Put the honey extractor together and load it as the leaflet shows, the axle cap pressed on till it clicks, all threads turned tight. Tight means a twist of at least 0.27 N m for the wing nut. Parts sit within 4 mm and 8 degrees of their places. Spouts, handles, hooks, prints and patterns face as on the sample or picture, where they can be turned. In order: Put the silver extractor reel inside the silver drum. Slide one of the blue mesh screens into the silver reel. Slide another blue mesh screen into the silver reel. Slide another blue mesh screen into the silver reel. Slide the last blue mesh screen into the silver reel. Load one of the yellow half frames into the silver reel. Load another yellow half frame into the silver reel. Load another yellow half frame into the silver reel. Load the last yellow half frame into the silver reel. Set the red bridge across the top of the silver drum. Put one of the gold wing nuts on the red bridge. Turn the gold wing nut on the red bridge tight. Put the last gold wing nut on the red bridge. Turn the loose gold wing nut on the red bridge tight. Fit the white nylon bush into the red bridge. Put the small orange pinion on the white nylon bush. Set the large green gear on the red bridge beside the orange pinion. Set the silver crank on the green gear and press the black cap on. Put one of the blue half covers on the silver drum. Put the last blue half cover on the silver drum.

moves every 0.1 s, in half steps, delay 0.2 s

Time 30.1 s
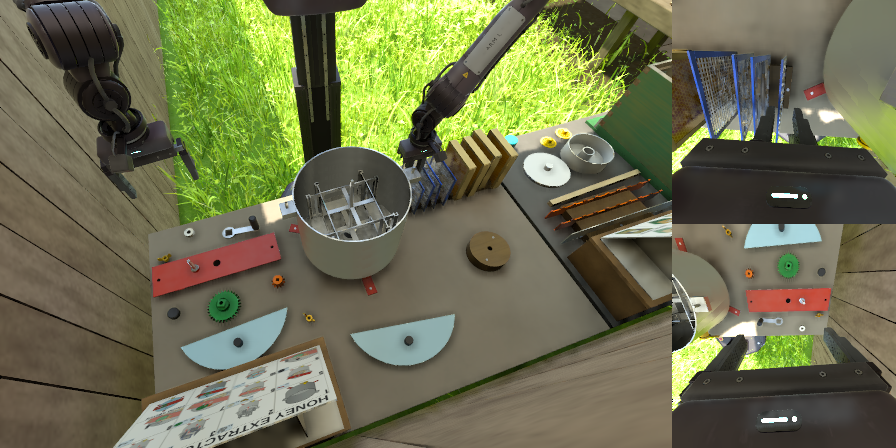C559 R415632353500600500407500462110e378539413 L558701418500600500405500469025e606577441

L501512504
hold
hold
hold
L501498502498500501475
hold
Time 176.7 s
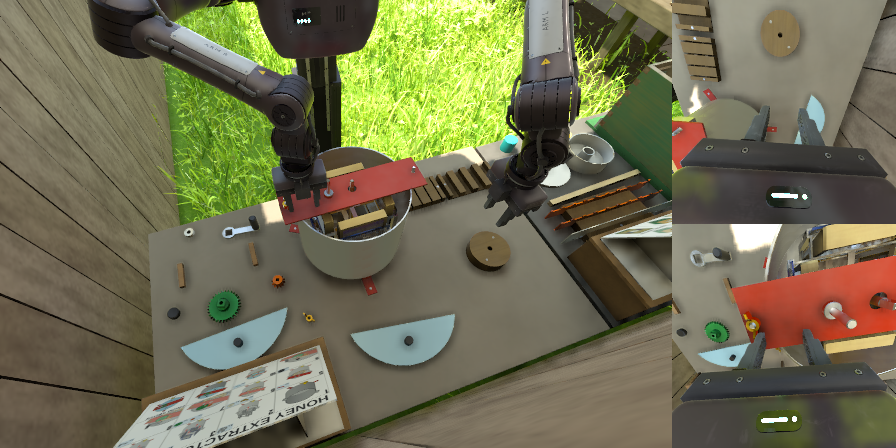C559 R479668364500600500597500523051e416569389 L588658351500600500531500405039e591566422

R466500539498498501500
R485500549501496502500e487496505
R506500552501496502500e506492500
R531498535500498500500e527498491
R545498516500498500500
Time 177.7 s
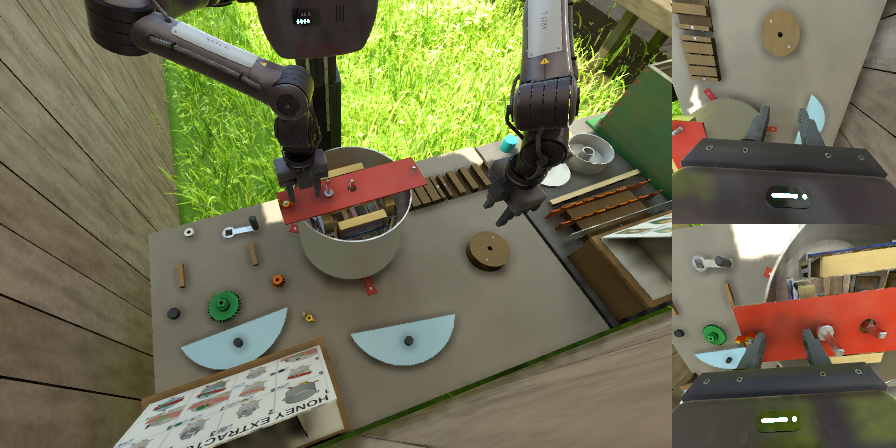C559 R480668372499600500596501529052e415569389 L587658351500600500531500405039e591566422

R455500484
R452498509498498501500
R458498530498496501500
R475500545
R492502551500498500500
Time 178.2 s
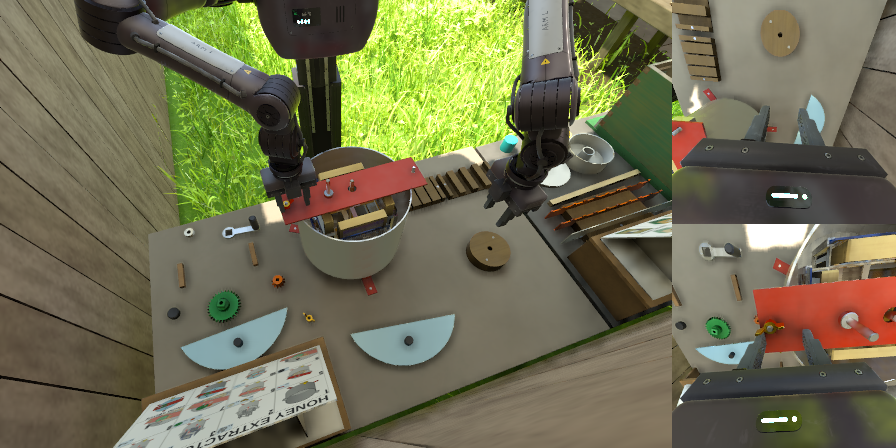C559 R473668366500600500595500532051e411569391 L587658350500600500531500405039e591566423

R516500545500496500500
R535498533
R529500519503498501500
R512500508
hold
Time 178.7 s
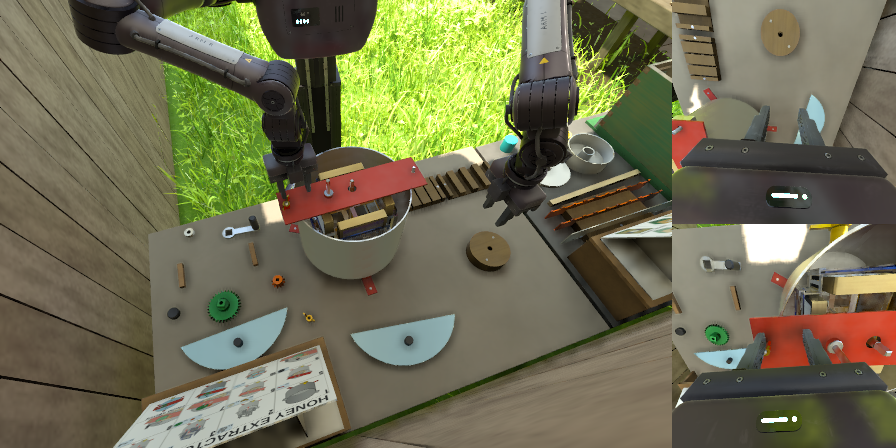C559 R475668376500600500594500535052e409569391 L587658350500600500531500405039e591566423

hold
R499498503
R502498499
R507498497e514494497
R509500496
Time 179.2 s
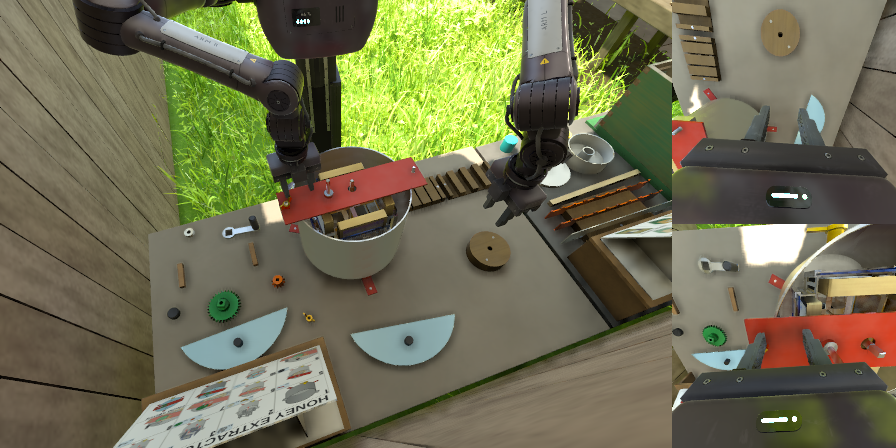C559 R476668376500600500594500535051e410569391 L587658351500600500531500405039e591566423

R511500496
R509498496
R509498494
R506498493
R506498493
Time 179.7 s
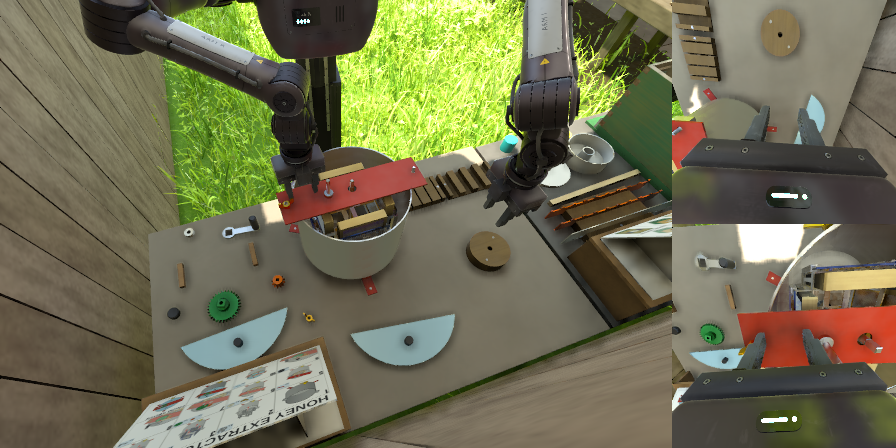C559 R479668375500600501594500535051e413568390 L587658350500600500531500405039e591566422

R506498493
R505498491
R503500490
R503500490
R503498490
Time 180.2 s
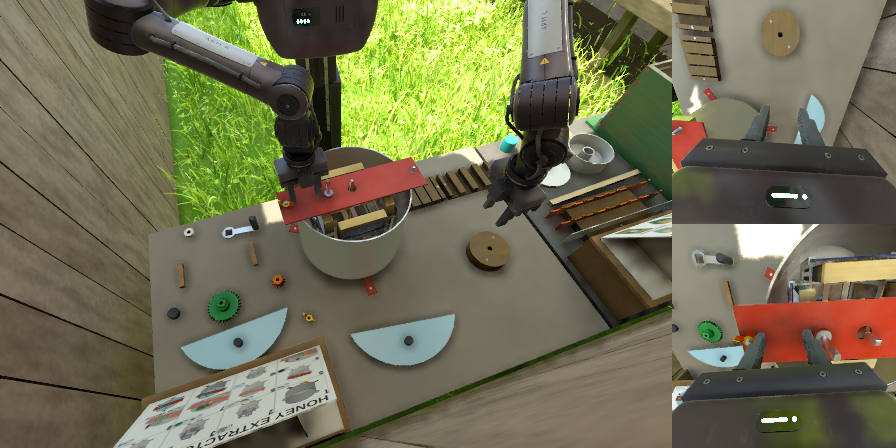C559 R481668372500600501594500535052e415568389 L587658351500600500531500405039e591566422

R501498491
R499500492
R497500493
R496498491
R496498489
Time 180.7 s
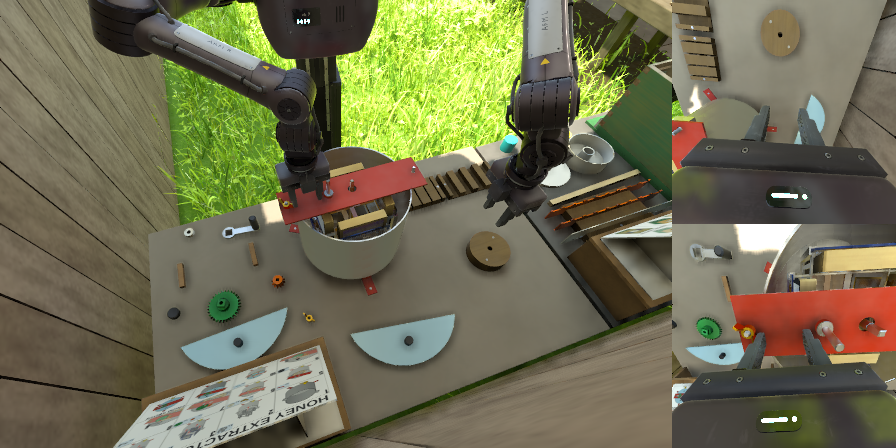C559 R482668369500600501594500535051e417569389 L587658351500600500531500405039e591566423

R494498491
R493500492
R492500490
R491498493
R491498493
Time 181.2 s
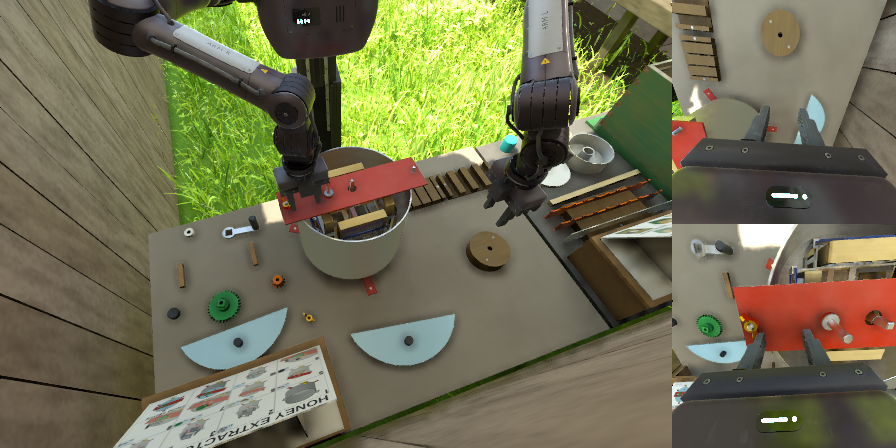C559 R481668366500600501594500535051e417569389 L587658351500600500531500405039e591566423

R491498493
R490498496
R487500499
R485500500
R485500500
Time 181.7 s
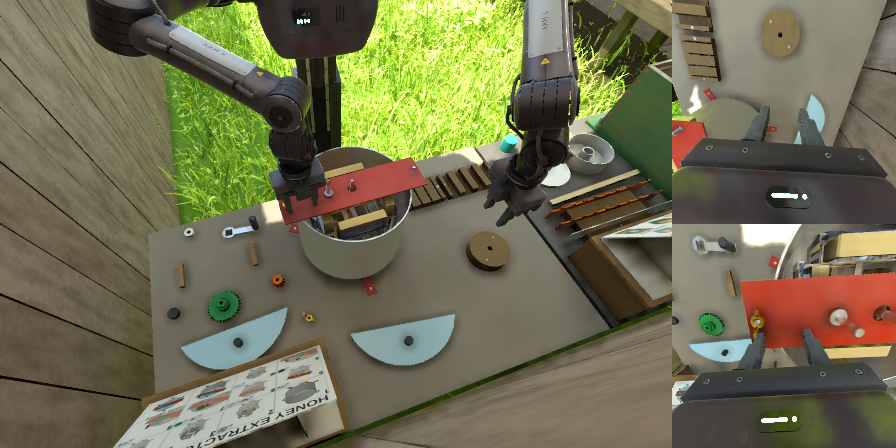C559 R479668364500600501594500535051e416569389 L587658351500600500531500405039e591566423

R485500500
R486500501
R487498505
R488498507
R487498510
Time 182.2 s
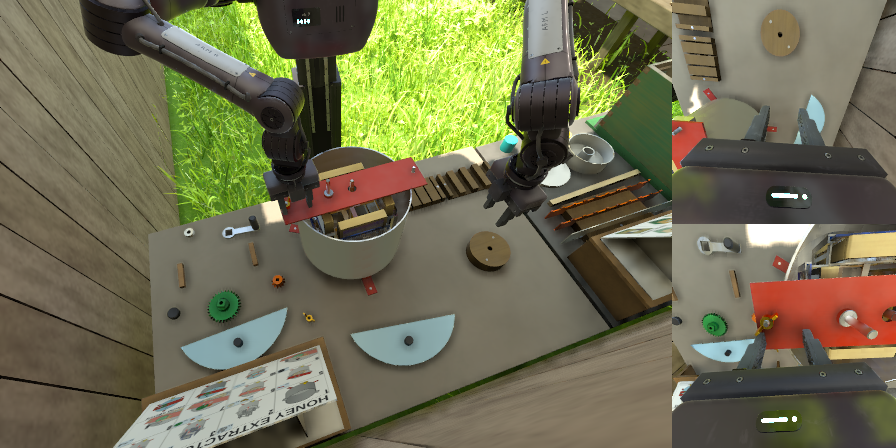C559 R476668364500600501594500535051e413569390 L587658350500600500531500405039e591566423

R487498510
R489500511
R489500511
R490500513
R490500513
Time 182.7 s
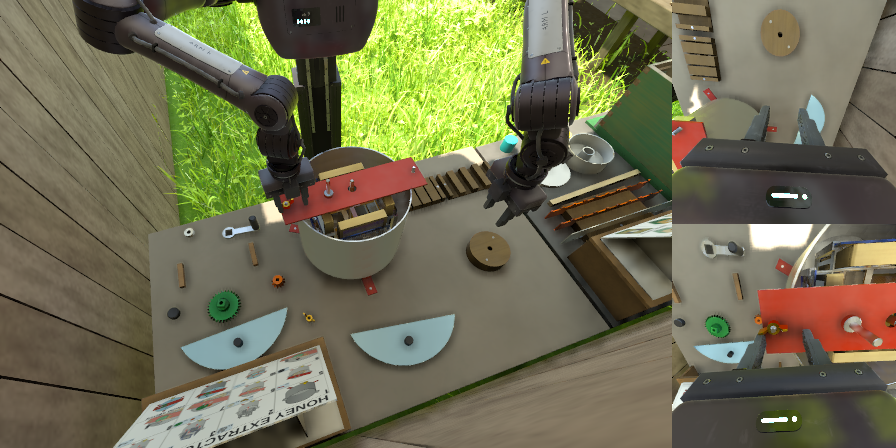C559 R473668365500600500594500535051e410568391 L587658351500600500531500405039e591566423

R492498512
R493498514
R496498501
hold
hold
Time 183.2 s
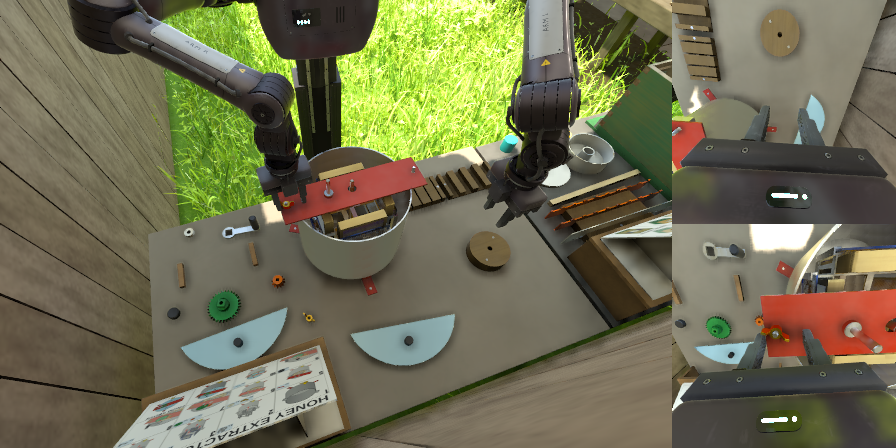C559 R472668367500600500593500536051e408568392 L588658350500600501531501405039e591566423

hold
hold
hold
R503492497500480500500
R506486493499458498500
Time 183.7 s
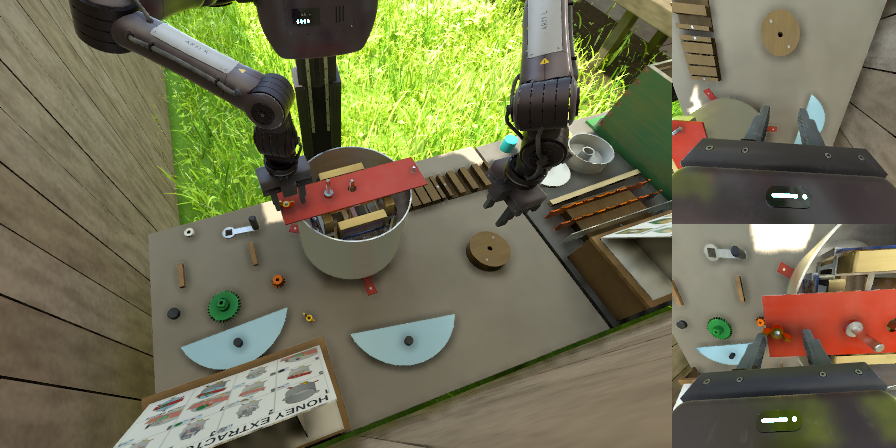C559 R472668367500600500594500535051e409568391 L587658350500600500531500405039e591566423

R501480497497440499500
R491480504498426501500
R482492509500420500500
R478508511500418500500e496484506
R484518509500422500500e505486502
